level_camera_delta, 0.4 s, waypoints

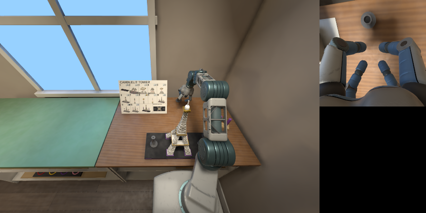R 212 623 730, -10 97 24, 62 25 -74, 44, tips 0 -32 157, 31 0 157, 0 32 157, -31 0 157. Base. Head 0 45. Camera 754, 0 71 71, 100 0 0

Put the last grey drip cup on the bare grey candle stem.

R481558584504536514499i500500500m500500500r500500500 B500500500
